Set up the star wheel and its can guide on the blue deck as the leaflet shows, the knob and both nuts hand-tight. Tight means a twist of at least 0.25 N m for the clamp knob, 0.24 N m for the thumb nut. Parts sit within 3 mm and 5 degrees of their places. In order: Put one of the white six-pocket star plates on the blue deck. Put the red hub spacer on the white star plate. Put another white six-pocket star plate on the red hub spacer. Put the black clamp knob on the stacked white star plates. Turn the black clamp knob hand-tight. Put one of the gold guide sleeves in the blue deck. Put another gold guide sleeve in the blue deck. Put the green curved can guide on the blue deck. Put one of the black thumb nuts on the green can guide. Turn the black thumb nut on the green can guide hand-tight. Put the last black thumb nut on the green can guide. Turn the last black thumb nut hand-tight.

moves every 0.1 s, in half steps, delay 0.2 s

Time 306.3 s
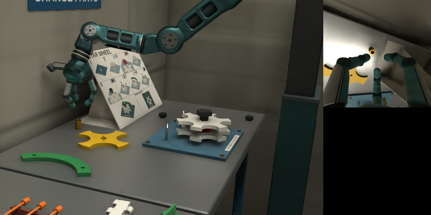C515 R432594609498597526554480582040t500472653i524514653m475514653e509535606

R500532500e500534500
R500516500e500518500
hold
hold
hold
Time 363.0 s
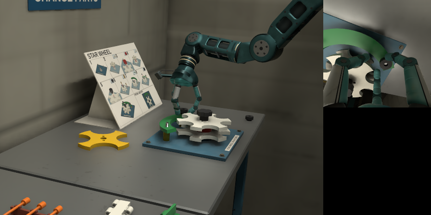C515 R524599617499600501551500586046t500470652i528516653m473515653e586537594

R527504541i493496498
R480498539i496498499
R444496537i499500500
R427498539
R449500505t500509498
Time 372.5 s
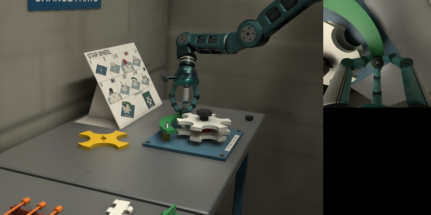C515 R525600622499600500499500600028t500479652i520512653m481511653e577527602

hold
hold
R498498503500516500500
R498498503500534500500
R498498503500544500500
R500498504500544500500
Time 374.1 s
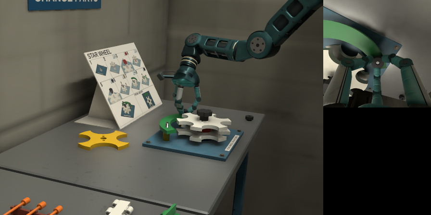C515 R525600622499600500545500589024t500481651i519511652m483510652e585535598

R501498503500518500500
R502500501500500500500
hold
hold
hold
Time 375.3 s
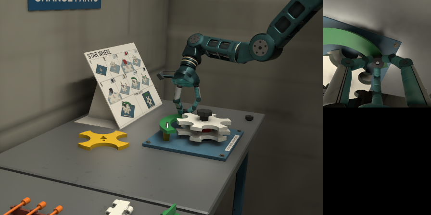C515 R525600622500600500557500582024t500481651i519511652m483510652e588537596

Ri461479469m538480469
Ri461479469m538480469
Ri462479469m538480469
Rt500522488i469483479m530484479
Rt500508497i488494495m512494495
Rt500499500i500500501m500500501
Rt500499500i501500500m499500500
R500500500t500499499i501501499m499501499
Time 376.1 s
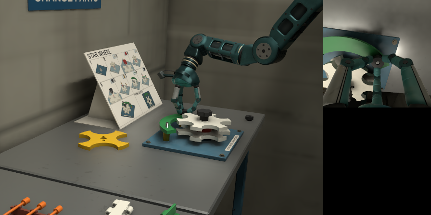C515 R525600622500600500569500573025t500480651i519511652m483510652e590539595

Rt500499499i501501499m498501499
Rt500495500i504502500m494503500
Rt500493500i504502500m494503500
Rt500495501
hold
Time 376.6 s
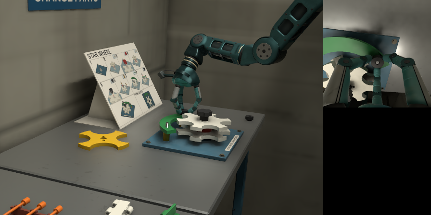C515 R525600622500600500570500572033t500476651i522513652m479512652e590539595

hold
hold
R500482500
R502466501t500497500i503502500m497502500
R510468506500502500500t500495500i505503500m495503500
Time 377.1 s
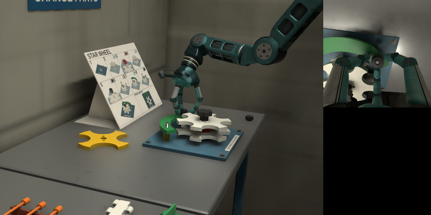C515 R525600622500600500570500571042t500471652i525515652m475514652e590539595

R524482514500504500500i504502500
R550494529500508500500
R576498545500512500500
R592504552498516499500
R593506555498516499500
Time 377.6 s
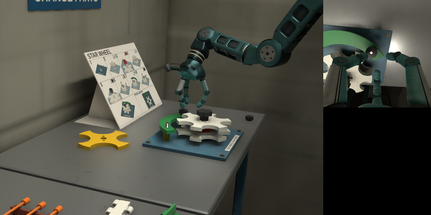C515 R530594625499600500572500569052t500466652i529517652m470517652e593541595

R591510554500514500500
R591512551501514498500
R591512551501514498500
R590512553501516498500
R591514554501516498500
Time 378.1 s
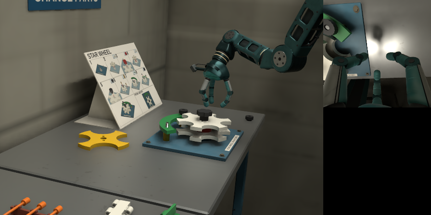C515 R554596639499600500581501559052t500466652i530517652m470517652e606545595

R592516552501514498500
R591516551501514498500
R588516552499514497500
R583518549498514499500
R576518545500512500500
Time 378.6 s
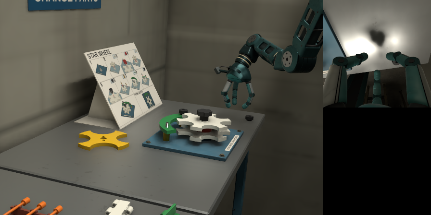C515 R580600654499600500589500546052t500466652i530517652m470517652e615546599

R556516534503510499500
R537512521501506498500
R517508510
R507504504
hold
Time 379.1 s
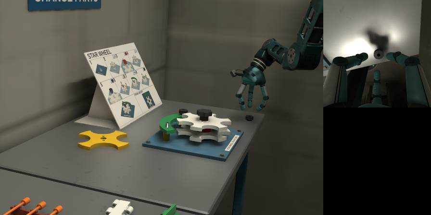C515 R595604662500600499592501539052t500466652i530517652m470517652e621544604

hold
hold
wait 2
R498514503
R495528504
R495538504
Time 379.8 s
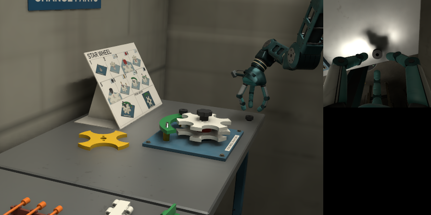C515 R595605663500600500592500539052t500466652i530517652m470517652e621544604

R499538502
R500532500
R500524500
R500514500
R500508500
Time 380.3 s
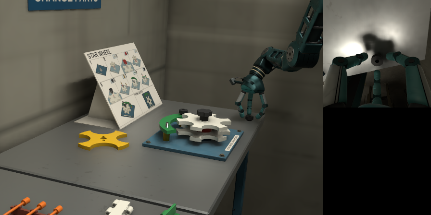C515 R595613663500600499592500539052t500466652i530517652m470517652e621543606

hold
hold
Rt500502500i498499500m502499500
Rt500504500i496498500m504498500
R500500500t500504500
Rt500504500i496498500m503498500
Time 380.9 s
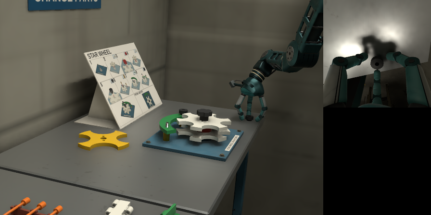C515 R595615663500600500592500539051t500466652i529517652m470517652e621542607

Rt500504500i496498500m503498500
Rt500504500i496498500m503498500
Rt500504500i496498500m503498500
Rt500504500i496498500m503498500
Rt500504500i496498500m503498500
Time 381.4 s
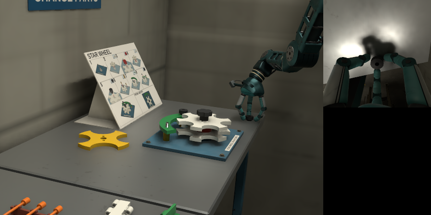C515 R595615663500600500592500539040t500472652i524514652m475514652e621542607

Rt500504500i496498500m503498500
Rt500504500i496498500m503498500
Rt500499500i501500500m504498500
Rt500504498i494497497m505497498
Rt500512494i484491491m515492492
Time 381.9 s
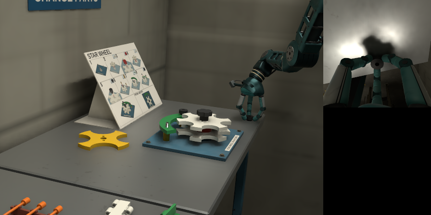C515 R595615663500600500592500539029t500478653i519511653m479512652e621542607

Rt500516493i480488489m518490490
Ri481489490
Ri482489490
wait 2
R500488500
R497476498
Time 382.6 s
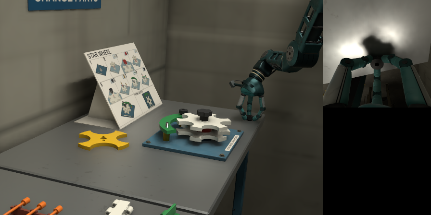C515 R595615663500600500592500539025t500479652i518510652m481511652e621542607

R488472493502498501500
R474472485500496500500
R448468470500490500500
R422464456500484500500
R405464444500482500500
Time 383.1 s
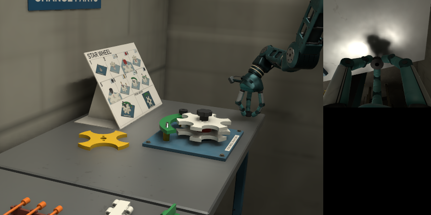C515 R592610662500600500592500540025t500479652i518510652m481511652e620544605

R403468440500482500500t500516493i480488489m519489489
R406472438500482500500t500515493i482489490m517490490
R408474434500482500500t500514494i483489491m517490491
R410476431497480501500i483489491
R411478429497480501500i483489490
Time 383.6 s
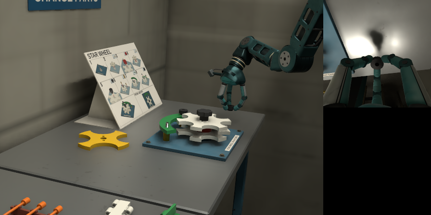C515 R570602648500600501584499553025t500480652i518510652m481511651e612546598

R412480427499480502500t500516492i480487488m519489489
R414482424499482502500t500518491i478486486m521487487
R415482422499482502500t500520489i475485484m524486485
R419482420500482500500t500520490i475485485
R421484416500482500500t500517492i478486487m521488488
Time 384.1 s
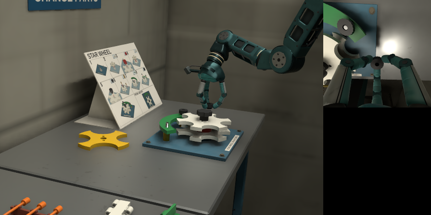C515 R547596630500600500574500567025t500480652i518510652m481511651e603545592

R425488414499484502500t500514494i483489491m516490491
R426488412499484502500i483489491
R428490409499484502500t500515493i482488489m518489490
R430494408499484502500t500517491i479486487m520488488
R435498408499486502500t500519490i477485485m522487486
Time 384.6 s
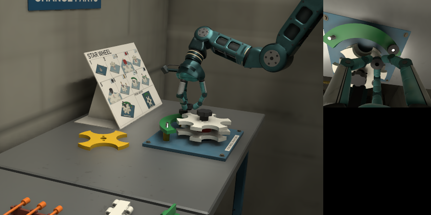C515 R526592608501600501563499578025t500479652i518510652m481511651e593543587

R446504417499488502500t500520490i476484485m524486486
R457510430499490502500i476484484
R474514457i476484484
R488512481t500518491i478486486m521487487
R498510495t500516493i481487489m519489490
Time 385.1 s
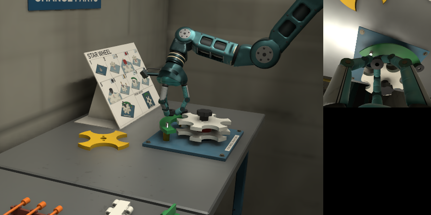C515 R511593586500600500553499585025t500480651i518510652m481511651e583539580

R499508497499498502500t500514494i483488490m516490491
Ri483488490
Ri483488490
Ri483488490
Ri483488490
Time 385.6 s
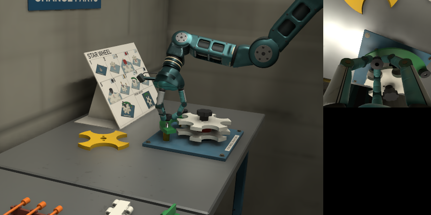C515 R509595583499600500552500586025t500479652i518510652m481511651e582539579

Ri483488490
Ri483488490
Ri483488490m516490491
Ri483488490m516490491
Ri483488490m516490491
R503504499501500498500i483488490m516490491
R505508498i483488490m516490491
R503510499i484488490m516490491
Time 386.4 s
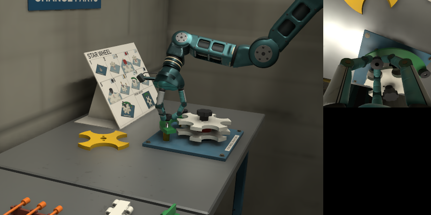C515 R509595583499600500552500586025t500479652i518510652m481511651e582539579

R502510501i484488490m516490491
R500510500i484488490m516490491
R500510500i484488490m516490491
R500510500i484488490m516490491
R500510500i484488490m516490491
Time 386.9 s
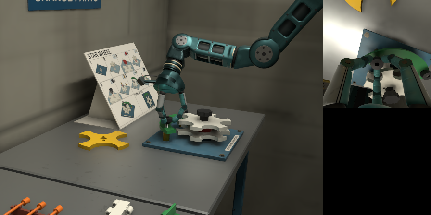C515 R510598583500600500552500586025t500479652i518510652m481511651e582539579

R500510500i484488490m516490491
R500510500i484488490m516490491
R502510501i484487490m516490491
R502510501t500516492i481486489m519488489
Rt500518491i479485487m521487488
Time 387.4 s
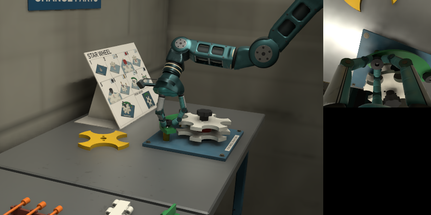C515 R510600583500600500552500586025t500480652i518510652m481511651e582539579

R502510501t500520490i477483485m523486486
Ri477483485m523486486
Ri477483485m523486486
R502510501499506497500i477483485m523486486
R502510501499538497500i477483485m523486486
R502510501501574498500i477483485m523486486
R503510499500594500500i477483485m523486486
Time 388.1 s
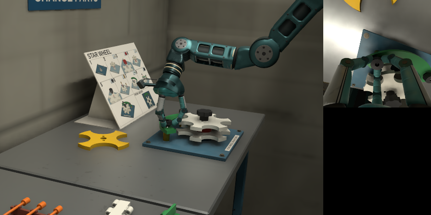C515 R510600583500600500553500585025t500480651i517510651m481511651e582539579

R503510499500592500500t500515493i482487490m518489490
R503510499500560500500t500505498i494495497m506496497
Rt500499500i501500500m499500500
Rt500499500
Rt500498500i501501500m499501500
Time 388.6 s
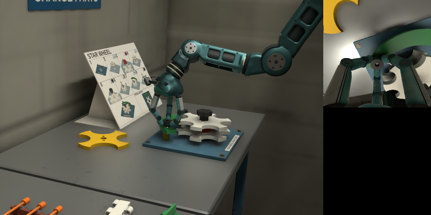C515 R510600583500600500593500537025t500480651i518510652m481511651e590544575

R500506500t500498500i501501500m498501500
Rt500494500i505503500m495503500
Rt500494501i507504501m494503501
Ri508505501m496502501
Rt500498500i507504501
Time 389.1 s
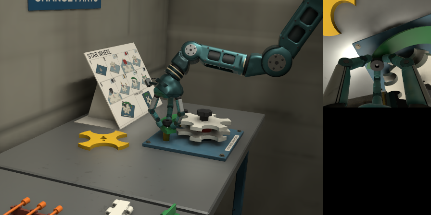C515 R510602583500600500594500533033t500475652i520512652m478513651e591544574

R494500499
R467492488t500499500
R446484478
R479486477500502500500i499500500
R536496481i498499500
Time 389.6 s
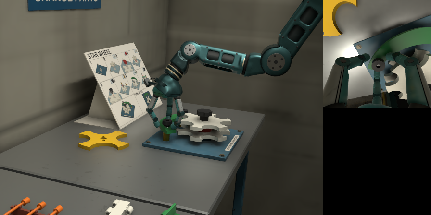C515 R507601582500600500594500533045t500470652i529517652m474515652e588543574

R570500489i497498500
R571500496
R540500518498500499500i492495498
R502500545i496498499
R479502557
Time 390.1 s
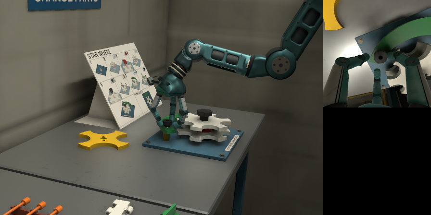C515 R513599578500600500595500533046t500470652i529517653m474515652e595546572

R473504560i501500500
R467504530t500506498
R459498488t500503499
R455496454t500501500
R452496438
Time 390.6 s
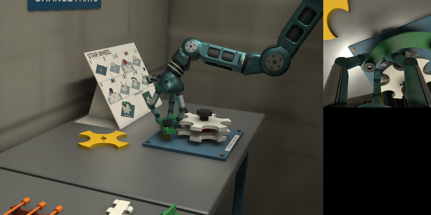C515 R509600589501600500594499533044t500469652i526515652m474515652e590544577

R488500452t500499500m508495498
R539504472
R569502491m501499500
R576502499
R547500518i492495498
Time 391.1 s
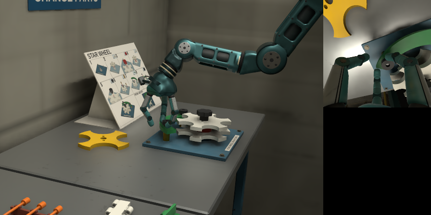C515 R505599579500600501594500533046t500470652i529517653m474515652e588543573

R507498541i496498499
R478502554
R470504561t500505499
R465504533t500507499i501500501
R460500489
